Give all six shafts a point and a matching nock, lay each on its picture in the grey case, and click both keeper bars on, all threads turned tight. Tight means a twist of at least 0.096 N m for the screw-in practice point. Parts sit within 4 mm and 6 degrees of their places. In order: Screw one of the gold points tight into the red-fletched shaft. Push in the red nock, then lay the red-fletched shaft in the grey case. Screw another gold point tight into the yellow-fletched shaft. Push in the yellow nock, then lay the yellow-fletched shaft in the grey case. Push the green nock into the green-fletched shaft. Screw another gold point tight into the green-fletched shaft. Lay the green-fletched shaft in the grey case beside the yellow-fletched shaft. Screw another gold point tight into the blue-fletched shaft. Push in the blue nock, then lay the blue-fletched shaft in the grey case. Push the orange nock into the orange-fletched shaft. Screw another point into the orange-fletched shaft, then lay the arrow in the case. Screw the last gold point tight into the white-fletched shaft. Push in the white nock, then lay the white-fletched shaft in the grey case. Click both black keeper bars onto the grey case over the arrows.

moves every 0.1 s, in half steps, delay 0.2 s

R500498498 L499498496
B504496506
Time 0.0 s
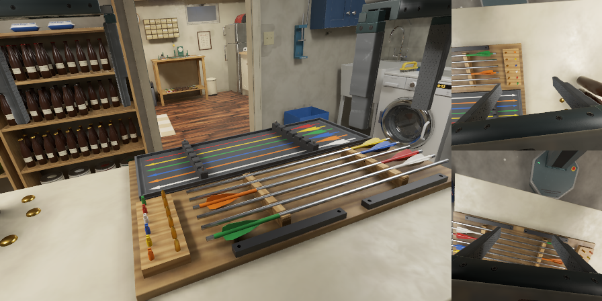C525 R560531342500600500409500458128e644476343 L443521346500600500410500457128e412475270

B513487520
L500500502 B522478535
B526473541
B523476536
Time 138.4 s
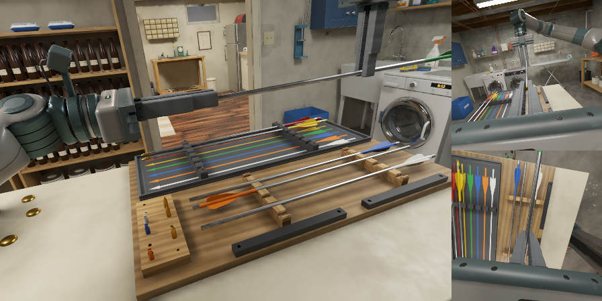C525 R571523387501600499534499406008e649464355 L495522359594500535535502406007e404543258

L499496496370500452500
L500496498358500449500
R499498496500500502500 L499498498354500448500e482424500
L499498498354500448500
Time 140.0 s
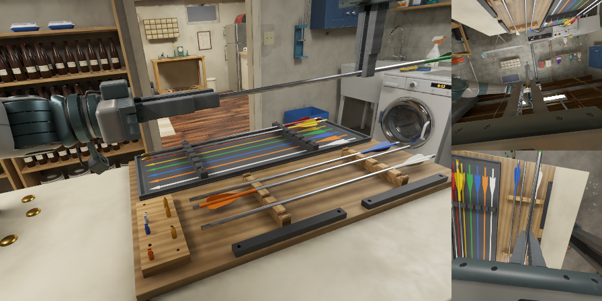C525 R571523387501600499534499406008e649464355 L495522359594500534466508594018e399501259

L500498498354500448500
L500498498354500448500
L499498498352500447500
L499498498352500447500e537436527
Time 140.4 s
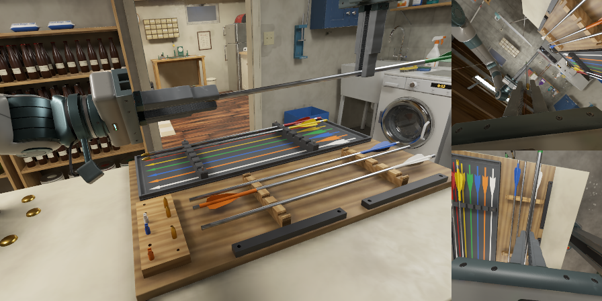C525 R571523387501600499534499406008e649464355 L495522359594500534481583553018e403489262

L499498498355500446500
L501498496370500452500e538448528
L501498496447500481500
L499498496538500513482
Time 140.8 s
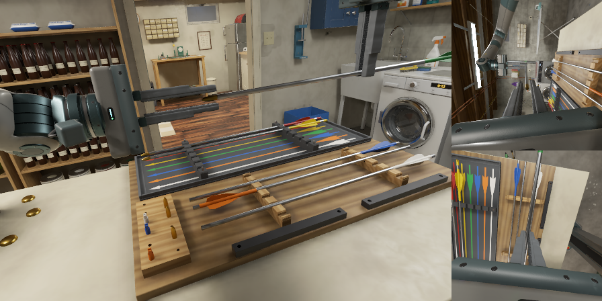C525 R571523387501600499534499406008e649464355 L495522359594500534510596472018e408479266

L499498496606500538500
L497498495636500550500e469558484
L497498497646500552500
L499498498647500555500
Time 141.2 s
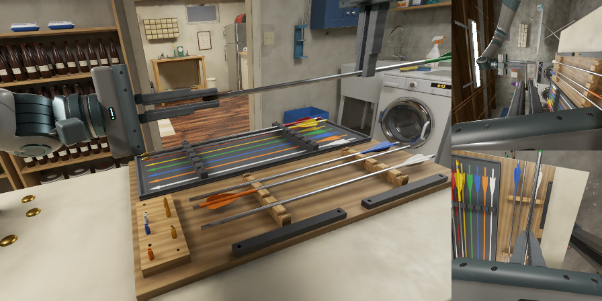C525 R571523387500600499534499406008e649464355 L495522359594500534504599489008e408478266

L500498498647500555500
L501498496647500555500e479566487
L499498496645500554500
L499498496645500554500
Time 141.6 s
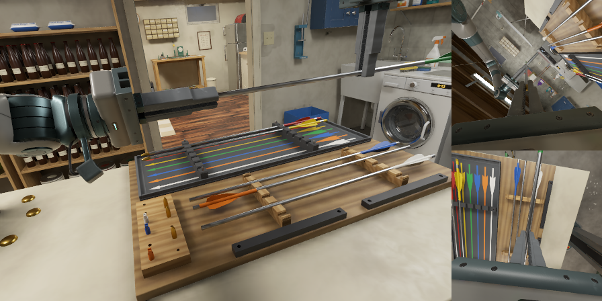C525 R571523387500600499534499406008e650465355 L495522359594500534476571566008e403489262

L499498496648500553500
L499498498648502553500
L499498498648500553500e492570492
L500498498646500552500
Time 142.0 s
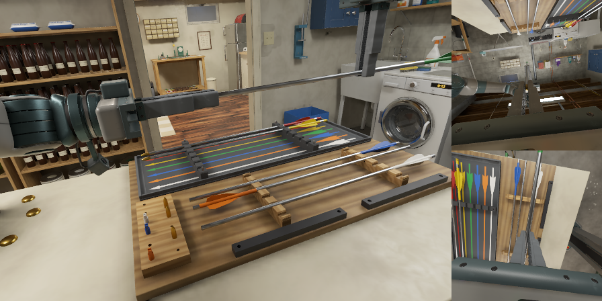C525 R571523386500600499534499406008e650465355 L495522359594500535466489593008e399500259

L501498496646500552500
L501498496647502555500
L499498496647502555500
L499498496647502555500
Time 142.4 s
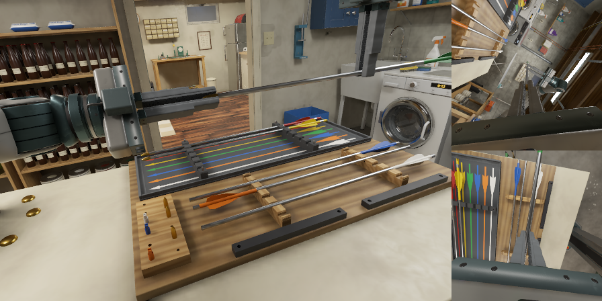C525 R571523387500600499535499406008e649465355 L495522359594500535481416551008e398512258

L499498496646502552500
L501498496646502552500e514576501
L501500496646502552500
L501500496648500553500
